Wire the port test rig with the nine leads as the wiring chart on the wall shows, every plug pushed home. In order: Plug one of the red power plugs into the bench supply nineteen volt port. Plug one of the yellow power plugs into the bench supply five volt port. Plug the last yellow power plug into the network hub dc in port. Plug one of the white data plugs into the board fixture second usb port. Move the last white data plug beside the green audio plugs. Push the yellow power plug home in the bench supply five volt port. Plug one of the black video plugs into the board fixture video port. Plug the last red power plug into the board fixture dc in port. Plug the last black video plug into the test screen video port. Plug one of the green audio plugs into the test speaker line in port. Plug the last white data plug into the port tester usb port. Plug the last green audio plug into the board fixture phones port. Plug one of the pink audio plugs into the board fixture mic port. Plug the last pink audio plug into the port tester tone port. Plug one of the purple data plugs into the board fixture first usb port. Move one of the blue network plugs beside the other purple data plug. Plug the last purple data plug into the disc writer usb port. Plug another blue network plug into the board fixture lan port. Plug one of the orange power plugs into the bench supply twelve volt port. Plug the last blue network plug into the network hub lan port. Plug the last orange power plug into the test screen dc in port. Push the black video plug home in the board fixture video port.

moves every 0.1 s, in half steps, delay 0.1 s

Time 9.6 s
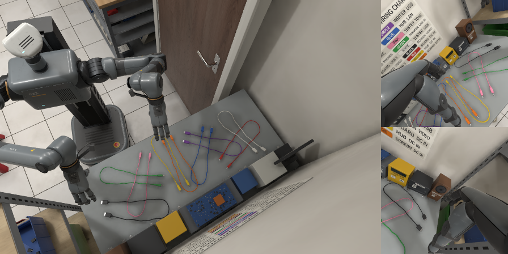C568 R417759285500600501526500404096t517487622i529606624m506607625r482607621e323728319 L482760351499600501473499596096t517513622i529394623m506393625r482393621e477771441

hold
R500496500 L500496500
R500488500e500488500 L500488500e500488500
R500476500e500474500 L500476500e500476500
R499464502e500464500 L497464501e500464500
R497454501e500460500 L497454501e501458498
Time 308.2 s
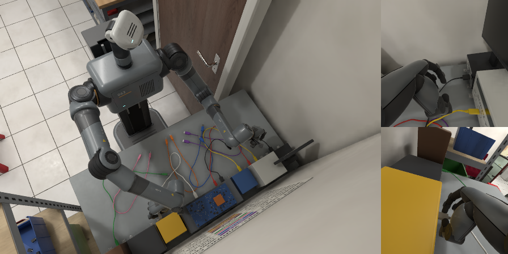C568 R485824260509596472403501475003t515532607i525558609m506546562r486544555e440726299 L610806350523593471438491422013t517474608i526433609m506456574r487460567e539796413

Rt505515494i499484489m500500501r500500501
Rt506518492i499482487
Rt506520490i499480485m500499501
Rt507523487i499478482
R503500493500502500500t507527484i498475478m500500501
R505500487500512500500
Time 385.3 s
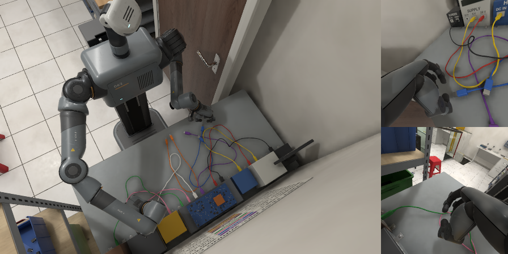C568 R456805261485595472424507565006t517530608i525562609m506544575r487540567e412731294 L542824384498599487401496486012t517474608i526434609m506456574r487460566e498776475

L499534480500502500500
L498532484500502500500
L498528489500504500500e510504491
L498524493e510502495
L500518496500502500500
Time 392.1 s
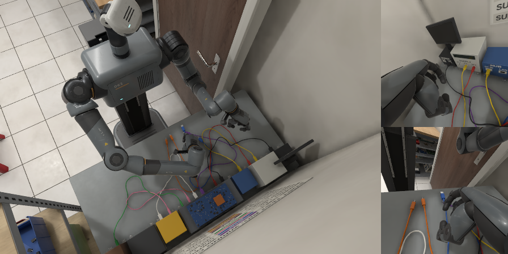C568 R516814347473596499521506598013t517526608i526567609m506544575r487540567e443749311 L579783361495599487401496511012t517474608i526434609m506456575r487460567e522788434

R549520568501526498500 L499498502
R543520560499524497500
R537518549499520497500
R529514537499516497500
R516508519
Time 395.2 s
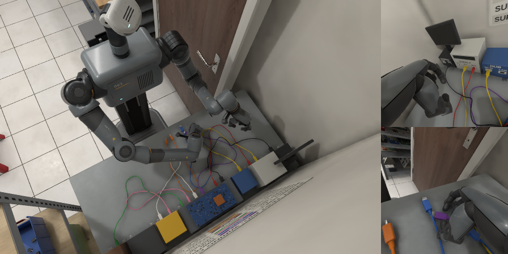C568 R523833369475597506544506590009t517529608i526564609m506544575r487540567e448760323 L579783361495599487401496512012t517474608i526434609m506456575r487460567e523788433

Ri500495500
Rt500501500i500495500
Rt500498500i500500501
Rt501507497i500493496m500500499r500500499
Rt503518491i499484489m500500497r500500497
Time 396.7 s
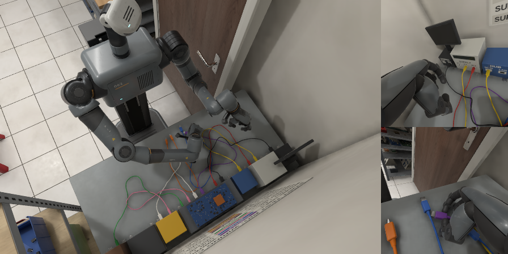C568 R522832368475597508542504591002t516532607i525558609m506544566r487541558e447760322 L579783361494599487401496512012t517474608i526434609m506456575r487460567e523788433

R478466479507482498500t505519489i498481486m500500497r500501498
R467470470504476500500t505515492i499484489
R459474461502472501500t504513493i499486490m500501498r500501499
R453476454502470501500t504516492i499483489m500501500r500502500
R447478448501470503500t504519490i499481487r500501500
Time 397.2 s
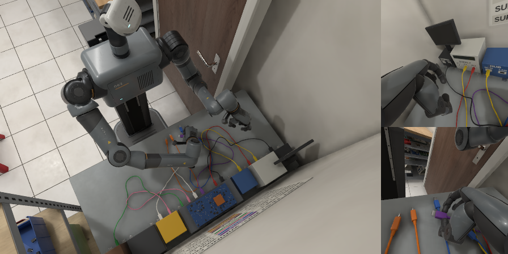C568 R514824360475597506522500598003t517532607i525558609m506545562r486542556e444757317 L579783361494599487401496512012t517474608i526434609m506456575r487460567e523788433

R444482444499470502500t504522488i498479484
R443486442499472502500t505524486i498477482
R442486439499474502500t506526484i498475480
R443488437499474502500
R443490437499474502500
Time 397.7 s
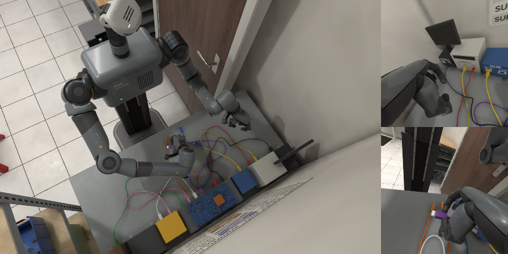C568 R498819344474597499496500600003t517532607i525558609m506545563r486543556e436752308 L579783361494599487401496512012t517474608i526434609m506456575r487460567e523788433

R445488438499476502500i498475479
R447488443499478502500
R454492452500480500500
R473496470502488501500
R491498490501496503500i498476480
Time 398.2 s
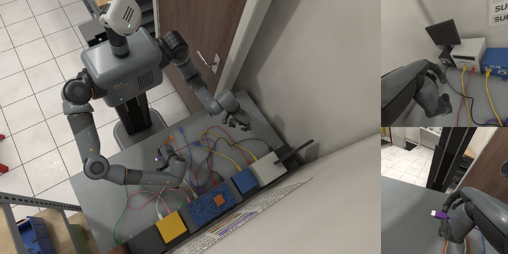C568 R485816328475597494475500597003t517532607i525558609m506545563r486543556e426746301 L579783361494599487401496512012t517474608i526434609m506456575r487460567e523788433

Rt504522488i498479484
Rt504517491i499482487m500501498r500501499
Rt503513494i499486491
Rt503512494i499487491m500500499
Rm500499501
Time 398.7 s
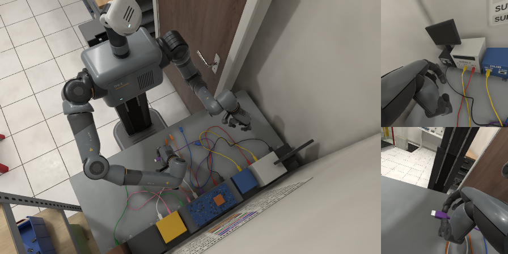C568 R484816328474596494474499597004t517532607i525558609m506546561r486544555e426746301 L579783361494599487401496512012t517474608i526434609m506456575r487460567e523788433

R489500489500496500500m500499502r500500501
R474498473500490500500
R457498456500484500500
R445498442500478500500
R435496434500476500500
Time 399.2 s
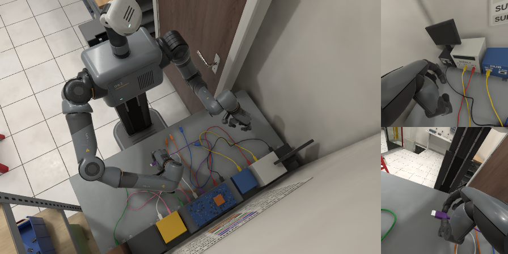C568 R478816321475596492465499594003t517532607i525558609m506545563r486544556e423744299 L579783361494599487401496512012t517474608i526434609m506456575r487460567e523788433

R431496428500474500500
R430496426500472500500t503514494i499486491r500499500
R428496425499472502500t503513494
R431496424499468502500t503515493i499485489
R436498422498462499500t503514494i499486490
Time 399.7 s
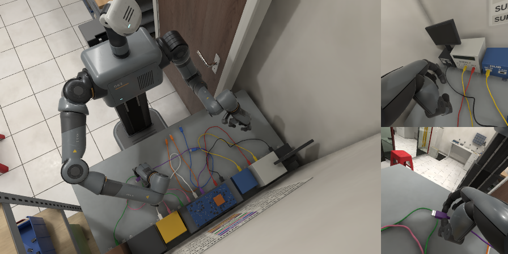C568 R458815301479597486442499582003t517532607i525558609m506545563r486543556e410737295 L579783361494599487401496512012t517474608i526434609m506456575r487460567e523788433

R450500425497454501500t504516492i499484488
R468504434499446502500t504519490i499481486
R482506442499440502500t504522488i498479484
R489506444499438502500t504524487i498477482
R498506444499440502500t505527484i498475479
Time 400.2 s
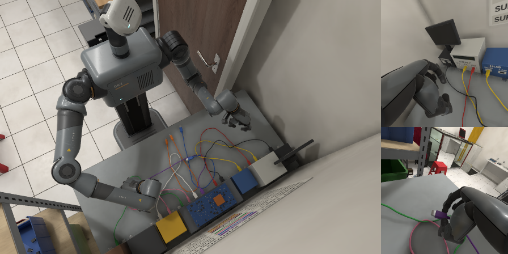C568 R449816282488597477411500545003t517532607i525558609m506545563r486543556e406730293 L579783361494599487401496512012t517474608i526434609m506456575r487460567e523788433

R508508441498440499500
R523512440498442499500
R540516440500448500500
R551516445500456500500
R550516453498464499500
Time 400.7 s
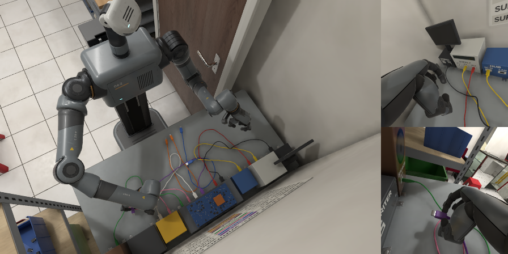C568 R455819265501597475400499493003t517532607i525558609m506545563r486543556e409726293 L579783361495599487401496512012t517474608i526434609m506456575r487460567e523788433

R543512461498470499500
R536510469499476497500
R524506477499484497500
R510502491500492500500
R503500499t505525485i498476480
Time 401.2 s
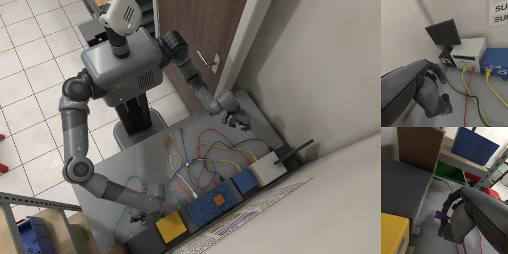C568 R465822256507597475404500471003t517532608i525558609m506545563r486543556e417728293 L579783361495599487401496512012t517474608i526434609m506456575r487460567e523788433

Rt504521489i498479484m500500499r500501499
Rt504517492i499483488m500501498r500501498
R501502496t503513494i499486490
R503506486501498498500t503512495i499487491m500501500r500500501
R506506483m500499501r500500501
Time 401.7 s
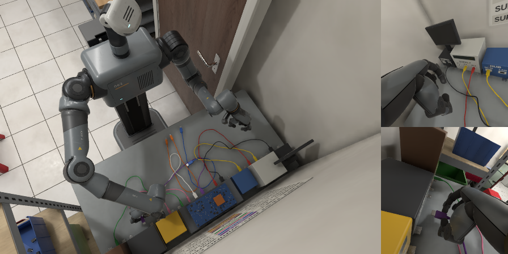C568 R465823255507597475404500471004t517532607i525558609m506546561r486543555e417728294 L579783361495599487401496512012t517474608i526434609m506456575r487460567e523788433

R506504483500498500500
R508502486500496500500
R507500488
R506498490500498500500
R504498489
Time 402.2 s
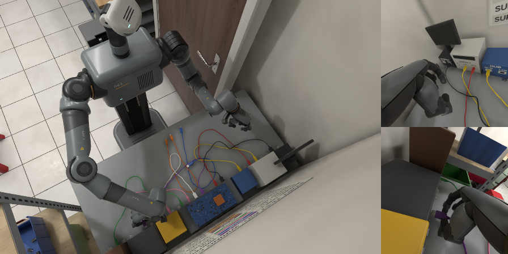C568 R467824251508597476405500468003t518531607i525558609m506545562r486543556e419729294 L579783361495599487401496512012t517474608i526434609m506456575r487460567e523788433

R506500490
R506500490
R505498491t503514494i499486490m500500501
Rt504517492i499484488
Rt504519490i499481486
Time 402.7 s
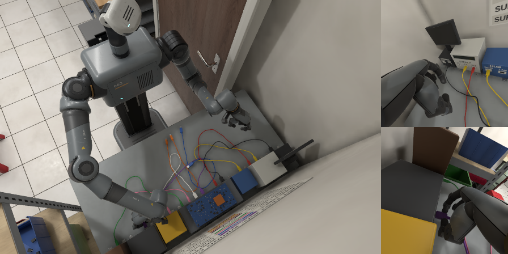C568 R468824250508597476405500468003t517532607i525558609m506545563r486543556e421730294 L579783361495599487401496512012t517474608i526434609m506456575r487460567e523788433

Rt505522488i499479484
Rt505524487i498477482
R505498491499504497500t506527484i498476479
R509498487499514497500
R511498483500520500500
R511498483500518500500
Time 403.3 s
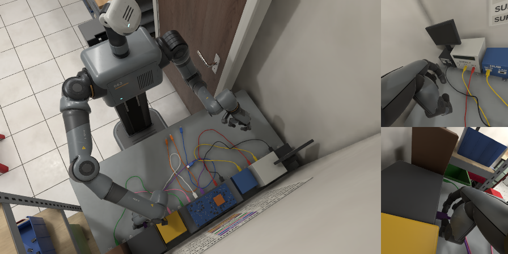C568 R468824249508597476404501473003t515532607i525558609m506545563r486543556e422730295 L579783361495599487401496512012t517474608i526434609m506456575r487460567e523788433

R512498481500510500500
R511498476498504499500
R510500480
Rt510525484i498476481
R508500486500500500500
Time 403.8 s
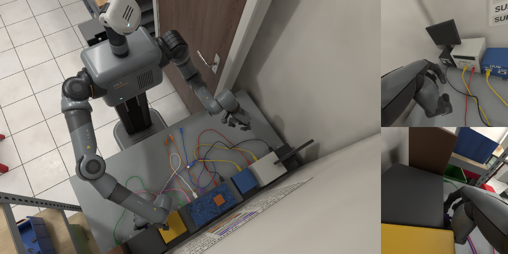C568 R470823247505597475402500481001t511533607i525558609m506545563r486543556e426733296 L579783361495599487401496512012t517474608i526434609m506456575r487460567e523788433

L504502495500500500500
hold
R506500490t506513494i499486492
R505500493t501500500i500499500
R503500497t500499500i500501500
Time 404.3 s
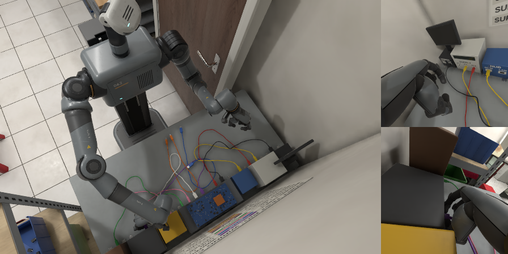C568 R470823247505597475402500481001t510534607i525558609m506545563r486543556e426733296 L579783361495599487401496512012t517474608i526434609m506456575r487460567e523788433

R500502500t500497500i500502500
R495504509501498498500i500502500
R489506517499496491500t500496500i500502500
R485506522497496486500t503496500i500505499m500499504r500498504 L498498499
R482506523497494486500t505497501m500498507r500499505
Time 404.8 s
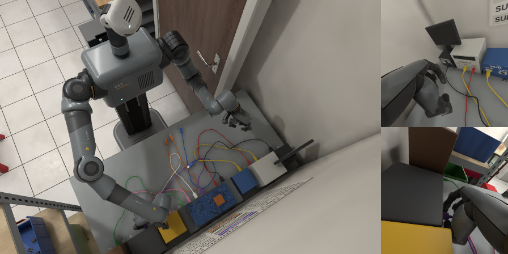C568 R469824248508596474402503480006t510531607i525561610m506545563r486543556e423731295 L579783361495599487401496512012t517474608i526434609m506456575r487460567e523788433

R486506518499496491500t505498501m500499508r500499505 L498500499
R494502510500498496500t504499501i500501500m500500506r500499505
R501500503t503500500m500501505r500499505
Rr500499505
R502500501m500500502r500499503 L501500503
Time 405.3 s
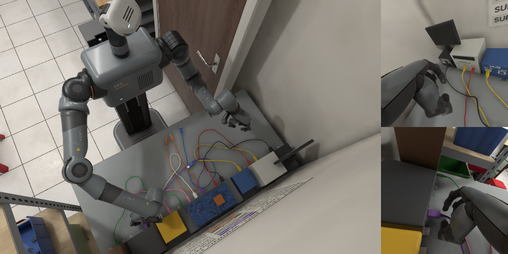C568 R467825252517595473403510477010t516528608i526565609m506544573r487541563e415729294 L579783360495599487401496512012t517474608i526434609m506456575r487460567e523788433

R500494500 L493506497500502500500
R500482500 L475518486497508501500
R497466503500502500500 L458530475496514500500
R491454512502506501500 L448538469495518502500e474506522
R484448520502516501500 L440546462494520504500e472504522
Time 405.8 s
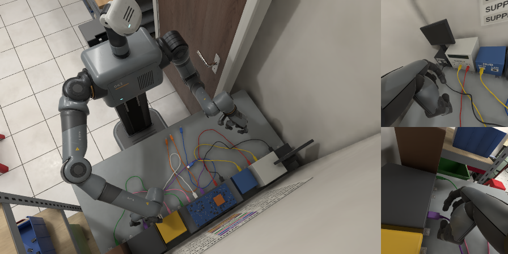C568 R467822252516595473403510477010t517528607i526565609m506544575r487540566e414727293 L576786358494599486401496516012t517474608i526434609m506456575r487460567e520789435

R480446524502532501500 L433552457494524504500
R475452525503546503500 L427556455494526504500
R474466522505552504500 L426556454494526504500
R475474520506554502500 L424556452493526506500
R475478520506554502500 L424556452493526506500
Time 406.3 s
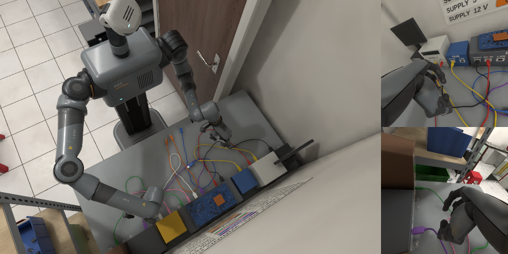C568 R461809258508595471400509504010t517528607i526565609m506544575r487540566e411722292 L557799347487598483407494537012t517474608i526434609m506456575r487460567e511790441

R476476518504554501500 L429554456495524507500
R474478518504552501500 L438548461496522505500e495500502
R480482514504540501500 L446540466496518505500
R491492507 L457534473496514505500
R499498502502504501500 L471522480497510503500
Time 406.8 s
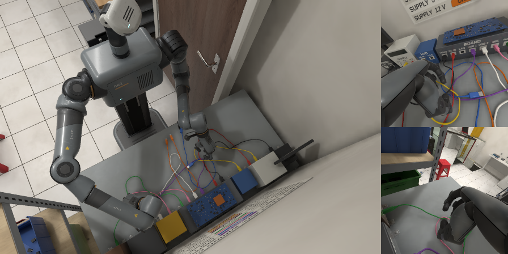C568 R454802264492597476416506554010t517528607i526565609m506544575r487540566e408723292 L536815334478596483419492558012t517474608i526434609m506456575r487460567e508790441

L488510493
L498502499
hold
hold
L491516490
